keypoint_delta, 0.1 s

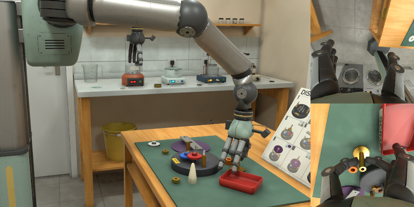R 284 428 1031, -4 100 -4, -64 -6 -77, 13, tips 0 -17 129, 23 78 145, 0 13 131, -23 85 143. L -90 155 1670, 0 100 0, 28 0 -96, 126, tips 0 76 145, 23 -74 147, 0 -74 147, -23 -74 147. Base. Camera 1320, 0 22 98, 100 -1 0

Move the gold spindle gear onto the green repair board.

R500500500508500510491499490t500495500i500515492m500509499r500506496 L500500500499500500499500500
